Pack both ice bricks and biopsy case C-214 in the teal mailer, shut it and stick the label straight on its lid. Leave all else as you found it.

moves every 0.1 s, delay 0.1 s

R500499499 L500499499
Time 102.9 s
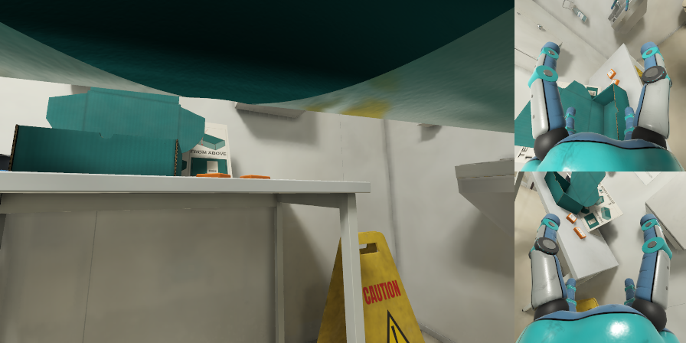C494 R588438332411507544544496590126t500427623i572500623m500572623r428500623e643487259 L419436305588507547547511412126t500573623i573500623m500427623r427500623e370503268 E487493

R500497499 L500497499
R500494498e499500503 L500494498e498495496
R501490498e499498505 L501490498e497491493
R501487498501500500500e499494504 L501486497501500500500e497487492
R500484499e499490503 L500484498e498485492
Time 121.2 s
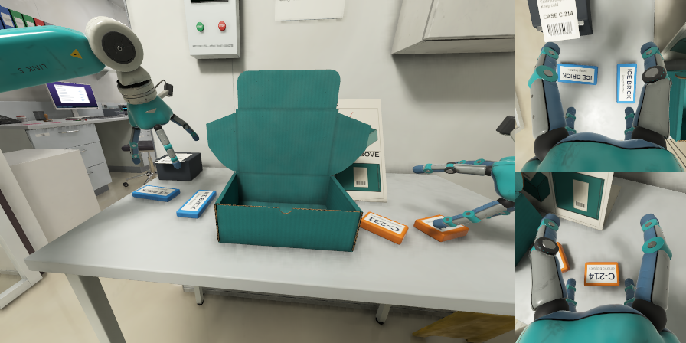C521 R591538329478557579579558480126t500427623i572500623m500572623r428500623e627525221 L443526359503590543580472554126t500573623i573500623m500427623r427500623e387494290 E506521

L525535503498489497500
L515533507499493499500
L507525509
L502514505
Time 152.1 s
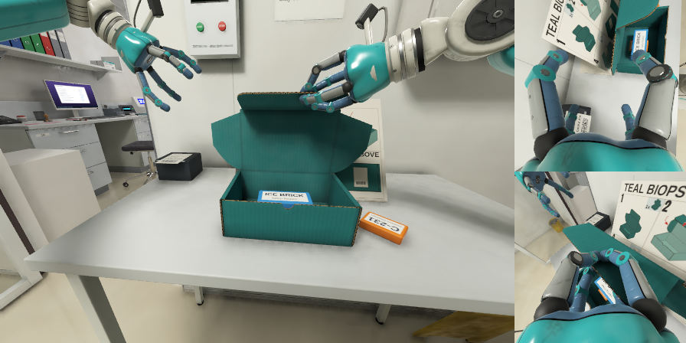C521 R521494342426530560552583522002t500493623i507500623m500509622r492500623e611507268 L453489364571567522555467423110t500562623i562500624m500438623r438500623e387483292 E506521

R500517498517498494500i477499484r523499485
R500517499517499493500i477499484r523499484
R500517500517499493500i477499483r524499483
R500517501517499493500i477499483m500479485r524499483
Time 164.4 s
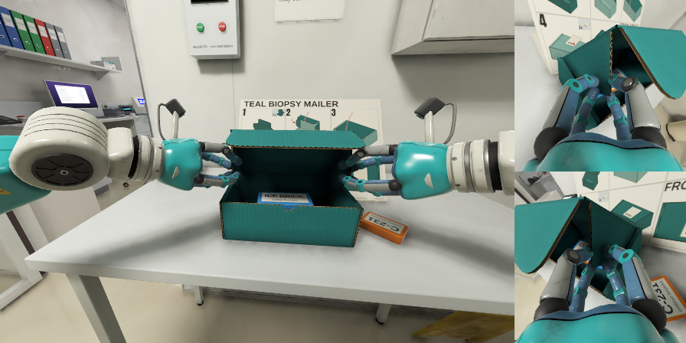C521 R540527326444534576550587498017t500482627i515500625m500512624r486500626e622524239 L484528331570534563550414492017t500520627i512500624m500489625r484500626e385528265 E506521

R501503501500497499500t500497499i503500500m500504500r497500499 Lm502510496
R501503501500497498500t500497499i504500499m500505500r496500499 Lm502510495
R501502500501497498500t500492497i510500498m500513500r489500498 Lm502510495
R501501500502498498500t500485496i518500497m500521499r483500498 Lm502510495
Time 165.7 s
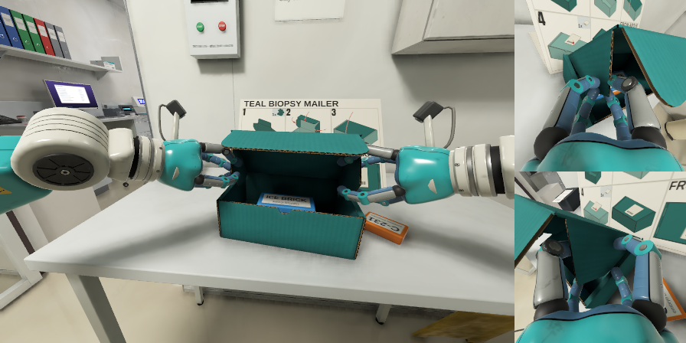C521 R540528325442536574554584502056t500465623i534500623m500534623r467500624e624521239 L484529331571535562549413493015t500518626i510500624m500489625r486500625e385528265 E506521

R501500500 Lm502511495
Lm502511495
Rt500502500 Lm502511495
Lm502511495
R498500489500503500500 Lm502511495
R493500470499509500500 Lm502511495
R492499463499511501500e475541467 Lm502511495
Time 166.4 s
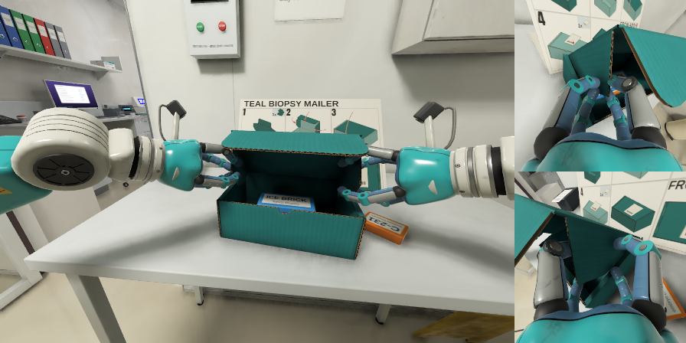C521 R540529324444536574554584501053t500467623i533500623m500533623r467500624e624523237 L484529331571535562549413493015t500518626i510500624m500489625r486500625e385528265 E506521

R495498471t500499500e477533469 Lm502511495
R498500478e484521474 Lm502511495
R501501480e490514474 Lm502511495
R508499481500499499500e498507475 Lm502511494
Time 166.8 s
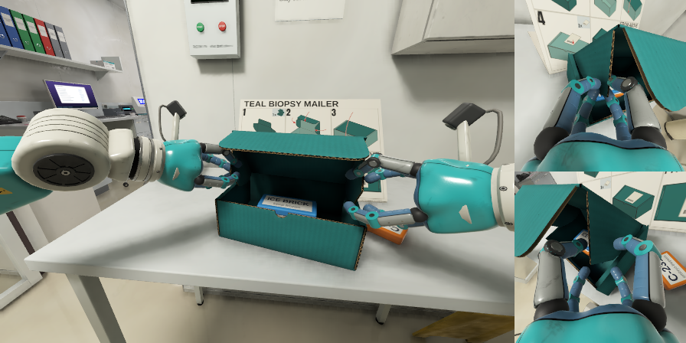C521 R538529311451536579553584495053t500467623i533500623m500533623r467500624e615536225 L484529331571535562549413493014t500517626i508500623m500489625r487500625e384528265 E506520

R519495486500497498500e515491479 Lm502511495
R524490494500493496500 Lm502511495r506499497
R523485503500489493500 Lm502511495r506499497
R517479510499486491500 Lm502511494r506499497
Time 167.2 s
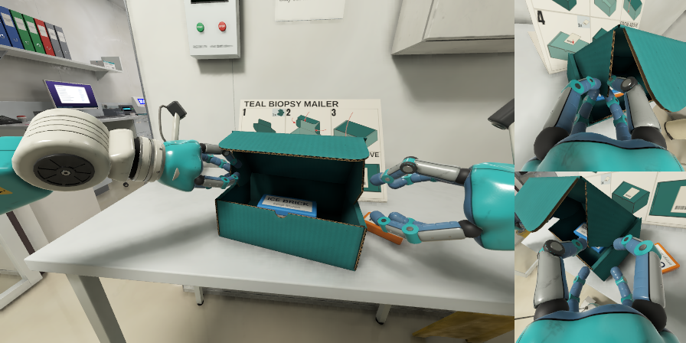C521 R545528305448538577556582497053t500467623i533500623m500533623r467500624e621533217 L484529331571535561549413493014t500517626i508500623m500489625r487500625e384528265 E506521

R510475514499484490500 Lm502511494r506499497
R504470515500484489500 Lm502511494r506499497
R499465514500485489500 Lm502512494r506499497
R491459512501486489500 Lm502512494r506499497
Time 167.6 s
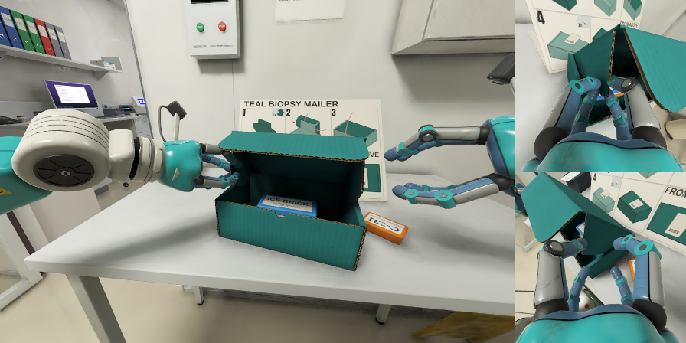C521 R549518310439547564567573511053t500467623i533500623m500533623r467500624e635509230 L484529331571535561549413493014t500517626i508500623m500489625r487500625e384528265 E506521

R482456510502485489500 Lm502512494r506499497
R472458511502485489500 Li493499496m502512494r506499497
R465463513502485489500 Li493499496m502512494r506499497
R460470514502485490500 Li493499496m502512494r506499497
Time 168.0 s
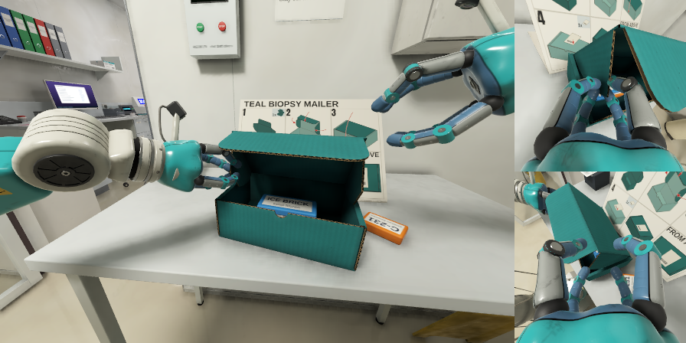C521 R544503314435555553574562526053t500467623i533500623m500533623r467500624e633494249 L484529331571535562549413493014t500517626i508500623m500489625r487500625e384528265 E506521

R460477513502484490500 Lm502512494r506499497
R461484513502484489500 Lm502512494r506499497
R462488513501485489500 Li493499497m502512494r506499497
R465494512500486490500 Li493499497m502512494r506499497
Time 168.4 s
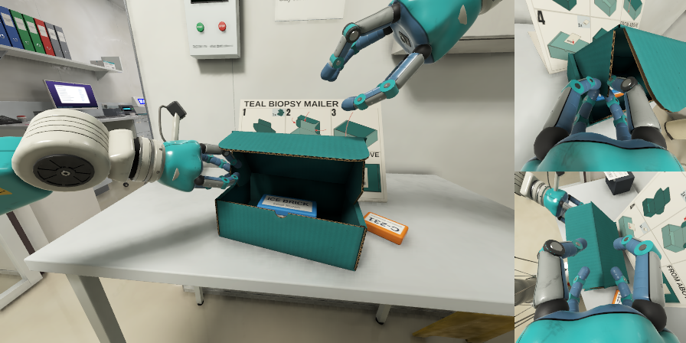C521 R525491321434565538574548547053t500467623i533500623m500533623r467500624e619486270 L484529331571535562549413493014t500517626i508500623m500489625r487500625e384528265 E506521

R469501510500487490500 Li493499497m502512494r506499497
R477509508501490492500 Li493499496m502512494r506499497
R485515504501494496500 Li493499496m502512494r506499497
R493515502500497498500 Li493499496m502512494r506499497
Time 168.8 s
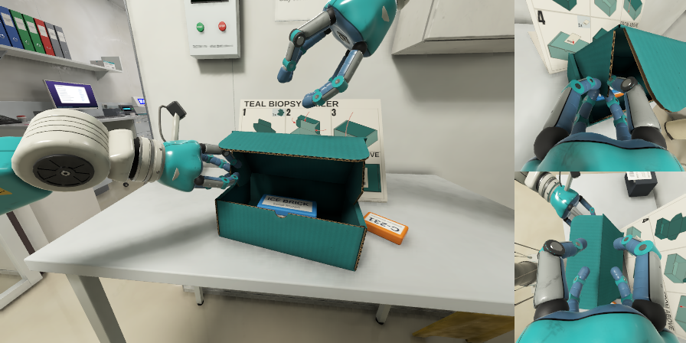C521 R512492325438574526570537561053t500467623i533500623m500533623r467500624e604481281 L484529331571535562549413493014t500517626i508500623m500489625r487500625e385528265 E506521

R498507500 Li493499497m502512494r506499497
Li493499497m502512494r506499497
Li493499497m502512494r506499497
Li493499496m502512494r506499497
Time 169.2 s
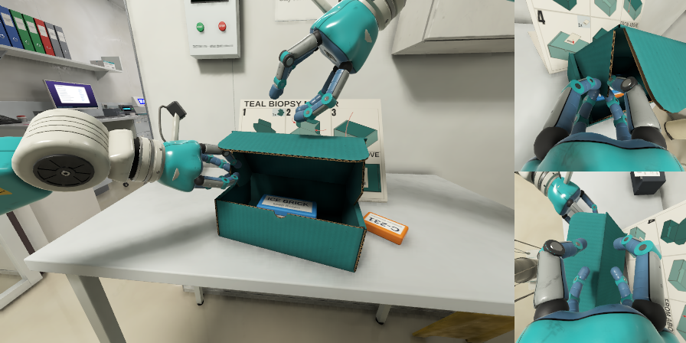C521 R510496325439575524569536563053t500467623i533500623m500533623r467500624e602483282 L484529331571535561549413493014t500517626i508500623m500490625r487500625e384528265 E506521

R499501496500504500500t500492500i508500500m500508500r491500499 L500501500500502500500t500494498i497500498m501506497r503500498
R496505490500510500500t500484500i516500500m500516500r484500499 L500501500500505500500t500499500i499500500m500499500r501500500
R496507488500511500500r485500500 L499501500500508500500t500502500i502500500m500498500r499500500
R498507493 L498501499501510501500t500503499i503500500m500497500r497500500
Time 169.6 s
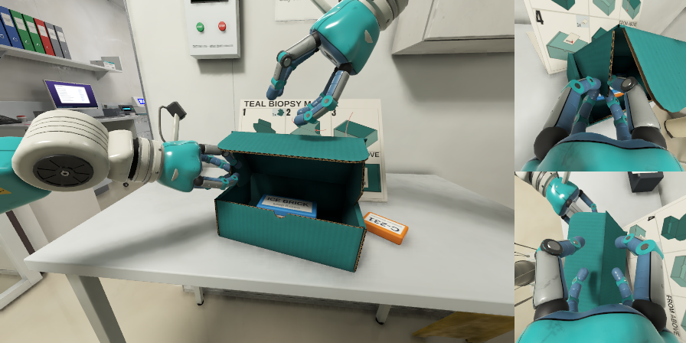C521 R510497324440575527572536560060t500463623i536500623m500536623r464500623e603483281 L484529331572535560549413492014t500517626i508500623m500490625r486500625e383526266 E506521

R499507498 L498501499502510502500t500503499i504500500m500496500r496500499
R500507499i502500500 L498501499502511502500t500505498i508500500m500490499r493500499
R500506498 L497499498502511501500t500511497i518500499m500483498r486500499
R500505498 L497499498502510501500t500513497i526500498m500480498r483500499
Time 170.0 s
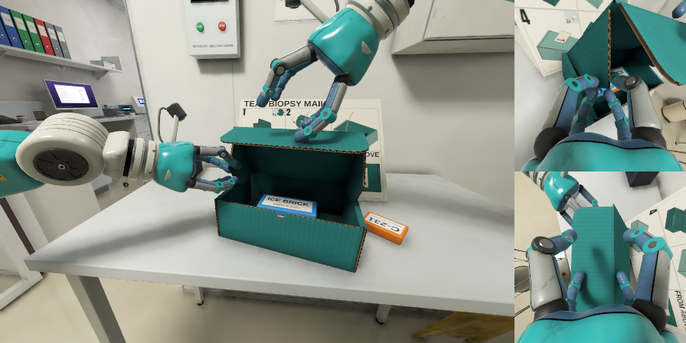C521 R509500322442575531576536554084t500451623i549500623m500549623r452500623e603485281 L484530330578535551549415483021t500521626i512500623m500487625r483500624e377516270 E506521

R499504498 L498499499501508501500t500510498i526500497m500485499r487500499
Lt500504500i518500499
Rr498500500 Li503500501m500497500
Rr497500500 Li495500502r499500500
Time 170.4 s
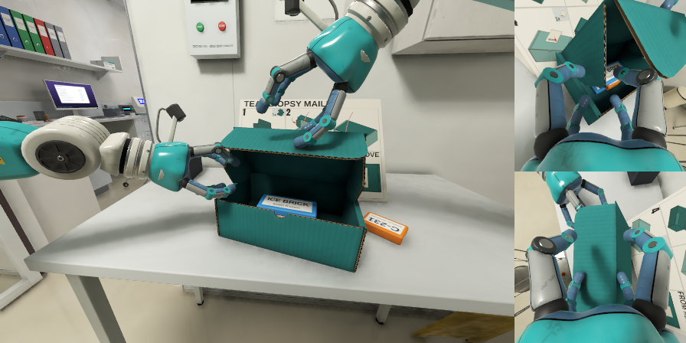C521 R509502322442575531576536554085t500451623i549500623m500549623r452500623e604486281 L482531330584536541548416476052t500533623i539500621m500468623r468500623e374506274 E506521

hold
R501500501 L500497497500500501500
R502500504 L498495494498499502500
R503500505501501500500 L497494490t500501499
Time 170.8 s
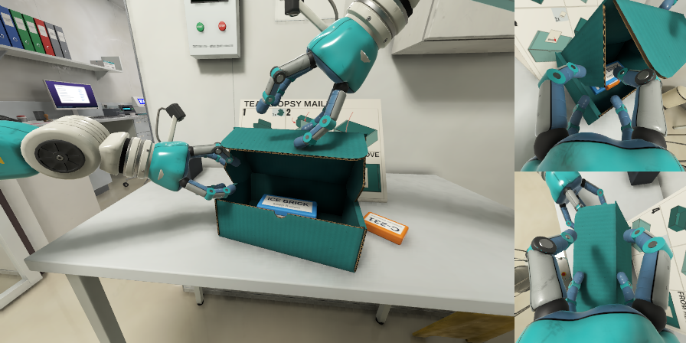C521 R509503322442575531576536554085t500451623i549500623m500549623r452500623e604486281 L482530330584536541548416475053t500533624i535500623m500467623r467500623e374506274 E506521

Rr497500499 L494497486
R500501500 L491500483
Rr498500500 L487501483
R499503498 L482501488
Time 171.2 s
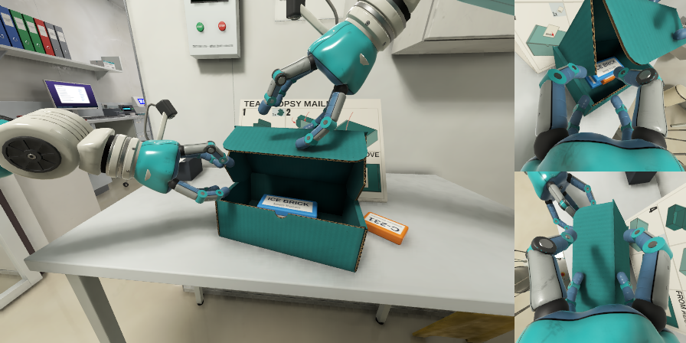C521 R510503323443575532577536554085t500451623i549500623m500549623r450500623e604486280 L480529325583538541549416477053t500534623i534500623m500467623r467500623e371507270 E506521

R499508496 L475500497
R499513495501500500500r499500500 L469502506500498500500
R499514495503500499500 L464507514500496499500e484466494
R498513495507500497500 L461511521500494499500
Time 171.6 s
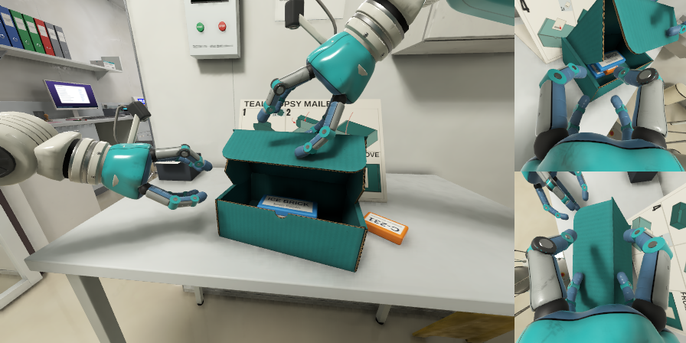C521 R509506322443575533577535554085t500451623i549500623m500549623r449500623e604488280 L470530322582538542550416478053t500534623i534500623m500467623r467500623e364499264 E506521

R498512495510500496500r501500500 L460512528500493499500
R498513495512500496500 L462512531500493500500
R499514496513500496500m500500501r502500501 L462509535500492501500
R499514497512500496500r502500501 L464508536499493502500
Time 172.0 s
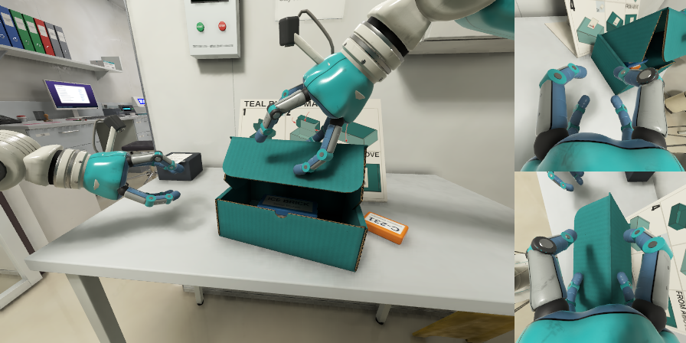C521 R509512321446573542578524558085t500451623i549500623m500549623r449500623e605491279 L453536334579536550550415483053t500534623i534500623m500467623r467500623e361483266 E506521

R499514498510500497500 L464506536498496502500
R501514501507500498500 L465502537499498501500
R502514504505500498500 L464499537500499499500
R501511504r501500500 L463497535501499498500
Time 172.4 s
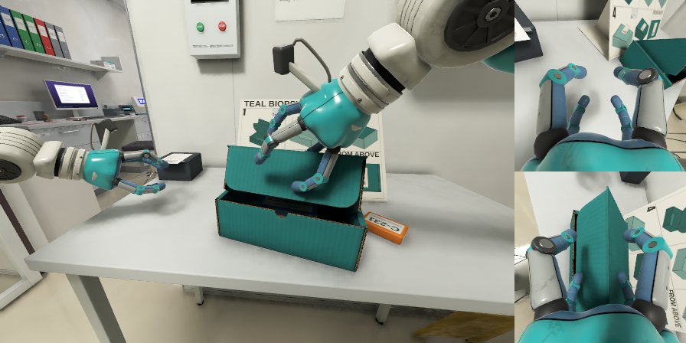C521 R509518320450569552579512560085t500451623i549500623m500549624r451500623e605495278 L437538350574538555553416487053t500534623i534500623m500467623r467500623e366471274 E506521

R501506503 L461493532501499498500
Rm500500499 L466493531501499498500
L476498533502499499500
L490503531502499499500
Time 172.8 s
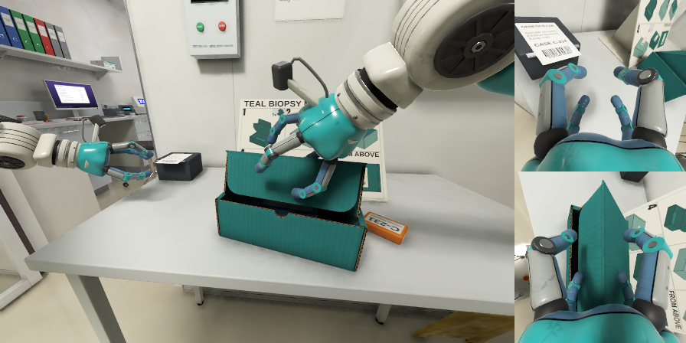C521 R509521321450568554579510561085t500451623i549500623m500549624r451500623e605497277 L423536363575535556551415486053t500534623i534500623m500467623r467500623e371470280 E506521

L502507524
L506506514
L504502505500499500500
hold
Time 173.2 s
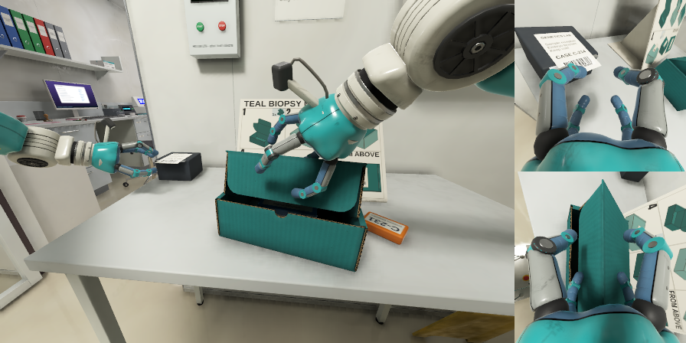C521 R509521321450568554579510561085t500451623i549500623m500549623r451500623e605497277 L420538375575533557549414485053t500534623i534500623m500467623r467500623e378476286 E506521

Rm500501501
hold
R501503500502500499500 L499500501504500500500t500493500i492500500m500508500r508500500
R500509498506499498500 L499503503512500499500t500489500i488500500m500512500r512500500
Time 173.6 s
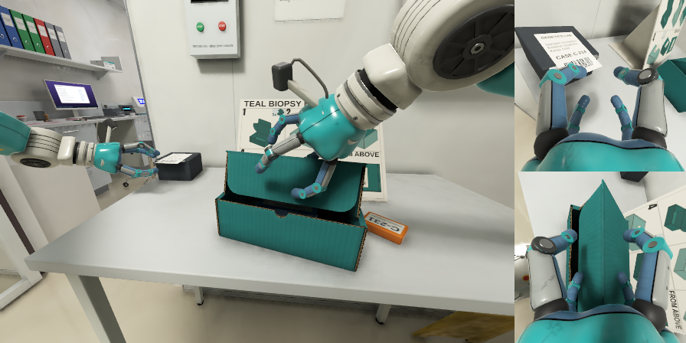C521 R509521321450568554579510561085t500451623i549500623m500549623r451500623e605497277 L420539375575534557549414486053t500534623i534500623m500467623r467500623e378476287 E506521

R498513495507499498500r500500501 L500506504518499499500t500489500
R498513493506500498500r501500500 L500506504519499498500t500497499i494500498m500506498r506500498
R497510490r501500500 L500504504519500498500t500488496i481500492m500519492r519500492
R496506487499500500500m500498500 L500504504518500498500t500498499i495500498m500505498r505500498
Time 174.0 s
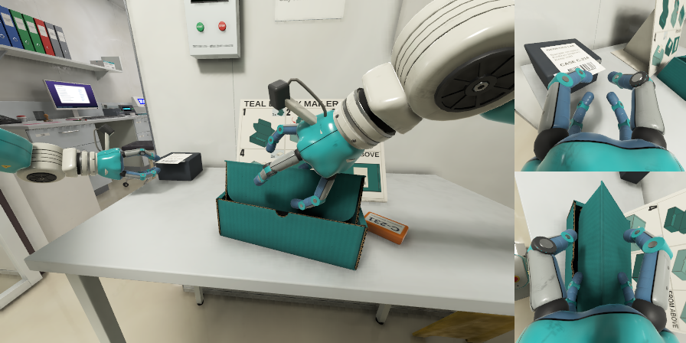C521 R508525320452565559579502562087t500451623i549500623m500551623r449500624e604501276 L420541377575519564548419467032t500523623i523500623m500477623r477500623e378486285 E506521

R496504485497500502500r503500500 L501504505515499499500t500490497i486500495m500514495r514500495
R495504485495500502500m500495500r502500500 L502502507511499499500t500504503i508500504m500492504r492500504
R496507487495500502500m500495500r501500500 L504501508507500499500
R496511489495500502500m500494500r499500500 L505501509504500500500
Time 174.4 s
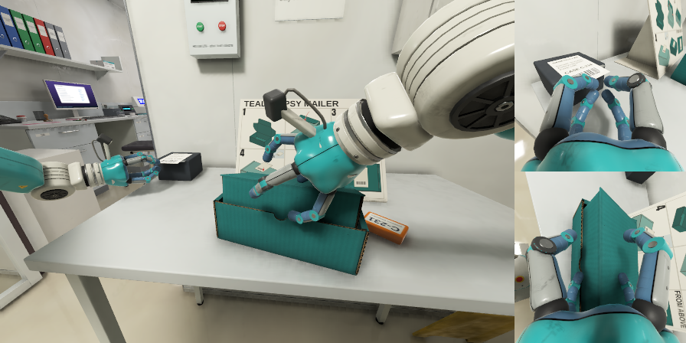C521 R507528314451566557579505562088t500451623i549500623m500552623r452500623e603504275 L420542379575503566547427450015t500516620i512500619m500488619r488500619e383496286 E506521

R497514491495500502500 L506500509
R497517493r491500500 L506499509501500500500
R498515496m500496500r493500500 L505499507501500500500
R499510497r498500500
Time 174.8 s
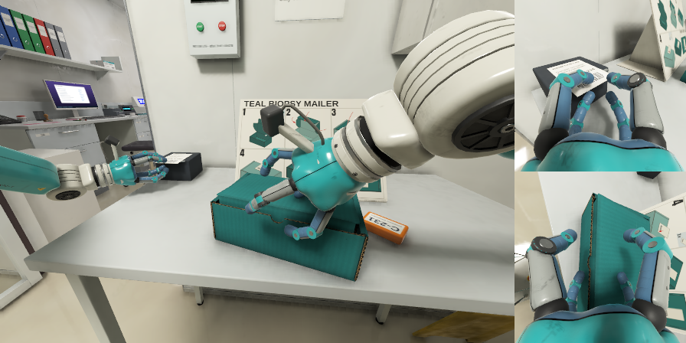C521 R505533311450568554578509561085t500451623i549500623m500549623r453500623e603507273 L423543384575501566547429447029t500522623i521500623m500479623r479500623e389501289 E506521

R499507498499500500500
R499506499
R500506499
R500506499
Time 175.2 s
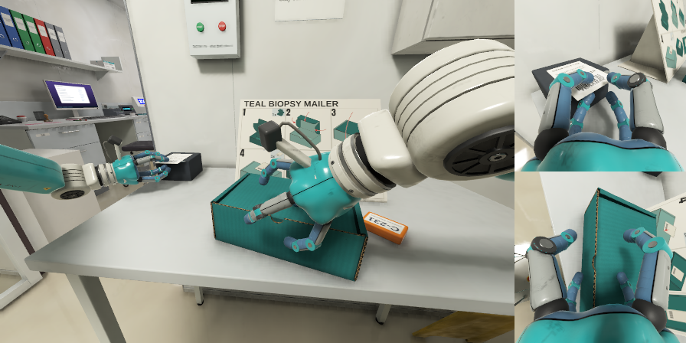C521 R505536311450568554578509561085t500451623i549500623m500549623r451500623e603509273 L423543384575500566547429447030t500522623i522500623m500479623r479500623e391502290 E506521

R500500498
R500490498m500498501
R500479499m500498501
R500472500m500501500
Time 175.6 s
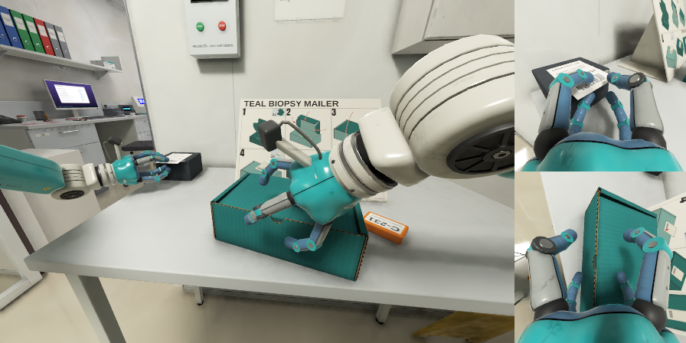C521 R505536310451568554578509561084t500451623i549500623m500548623r451500623e603508273 L423543384575500566547429447030t500522623i522500623m500479623r479500623e391502289 E506521

R501472501499501501500m500502500
R504474503499501502500
R512478508497503504500m500502500
R523483515494506508500
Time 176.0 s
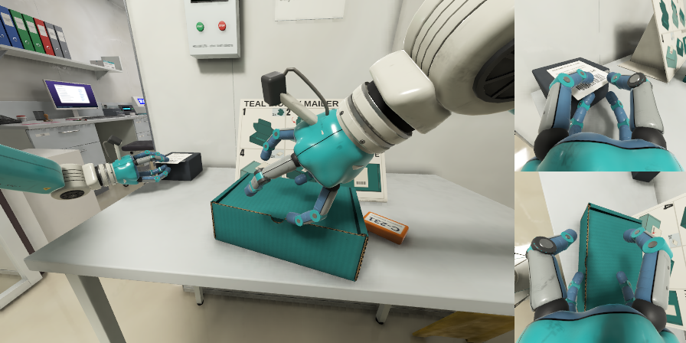C521 R506524311450568553579511560084t500451623i549500623m500548623r451500623e603502276 L423543384575500566547429447030t500522623i522500623m500479623r479500623e391502289 E506521

R531487522491508510500
R535489525490508511500
R536489525490508512500
R536489524491509512500
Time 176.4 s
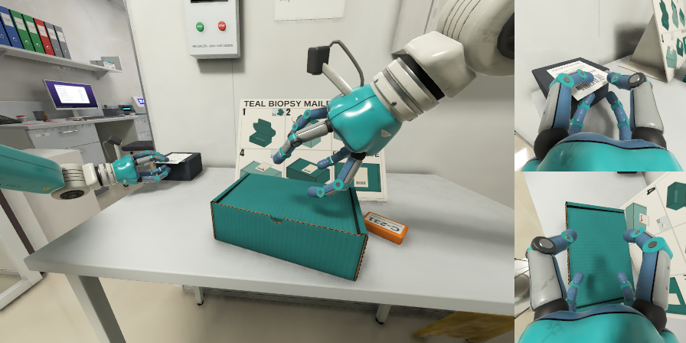C521 R516519318447568551582526551085t500451623i549500623m500549623r451500623e613499270 L423543384575500566547429447030t500522623i522500623m500479623r479500623e391502289 E506521

R536489524491509512500
R536489525490509512500
R528492519492507509500
R513495509
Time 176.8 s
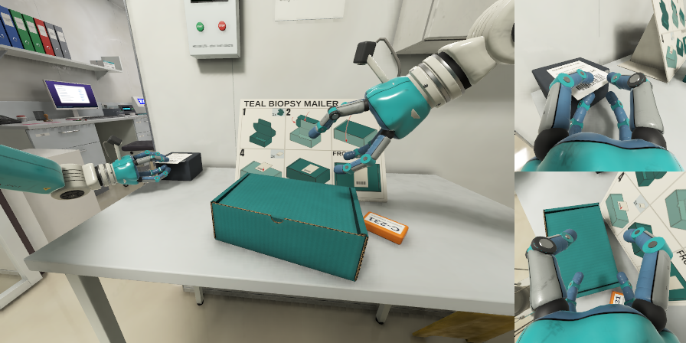C521 R533514330440565548580550533085t500451623i549500623m500549623r451500623e622496263 L423543384575500566547429447030t500522623i522500623m500479623r479500623e391502289 E506521

hold
hold
R500499499
L500498500t500494500i496500500m500505500r504500500
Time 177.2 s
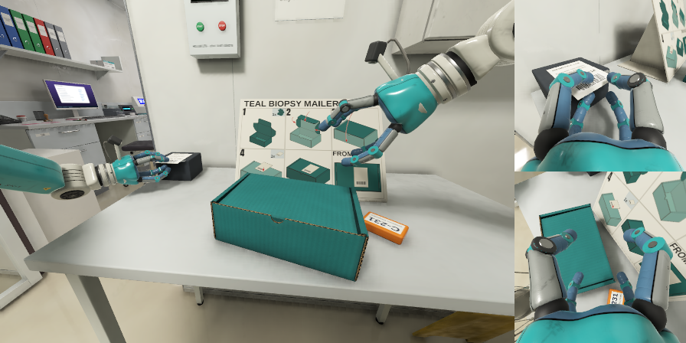C521 R536513333439564547579553529085t500451623i549500623m500549623r451500623e623496262 L423543384575500566547429447030t500522623i522500623m500479623r479500623e391502289 E506521

hold
L500499501t500494500i495500500r504500500
L501499502t500494500i495500500m500505500r505500500
L501498502t500494500i495500500m500505500r505500500
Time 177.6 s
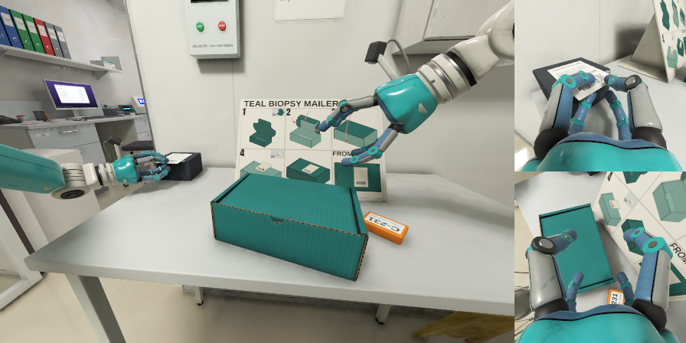C521 R536513333439564547579553529085t500451623i549500623m500549623r451500623e623496262 L423543385575500566547429447020t500516624i518500623m500483623r482500623e392502290 E506521

L500498502t500494500i495500500m500505500r505500500
L499498502t500494500i495500500m500505500r505500500
L500499501t500494500i495500500m500505500r505500500
L500498501t500499499i495500500m500505500r505500500
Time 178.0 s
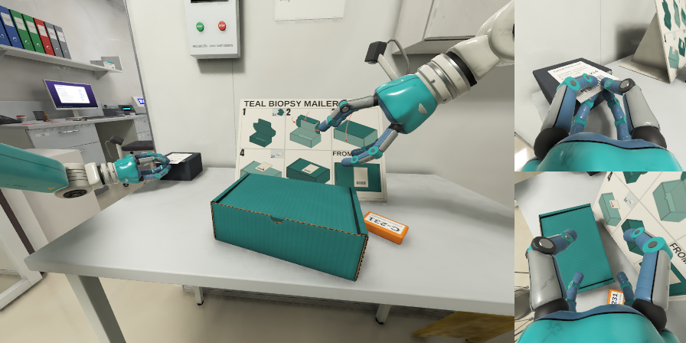C521 R537513333439564547579553529085t500451623i549500623m500549623r451500623e623496262 L423543386575500566547429447010t500510624i514500623m500487623r486500623e394503290 E506521

Li495500500m500506500r505500500
L500499500i495500500m500506500r505500500
Lm500506500r506500500
L501495501497500500500t500498499i497500498m500503498r502500498
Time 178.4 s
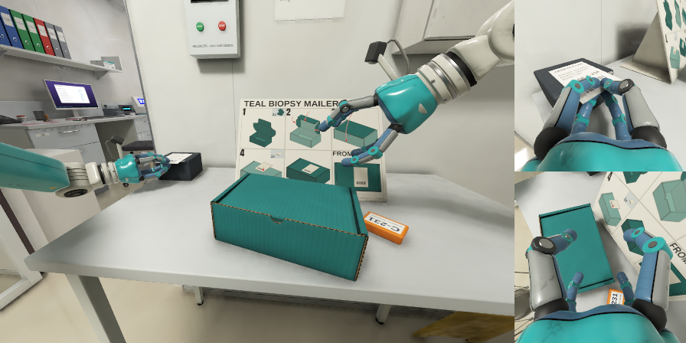C521 R537513333439564547579553529085t500451623i549500623m500549623r451500623e623496262 L423543387575500566547429447004t500510623i509500624m500492624r491500624e395504291 E506521

L502488502491500500500t500494497i491500495m500509494r508500495
L502481503485500501500t500490494i485500490m500515489r514500490
L502479504483500502500t500488493i483500489m500518488r517500489
L501478504482500501500t500490494m500517489
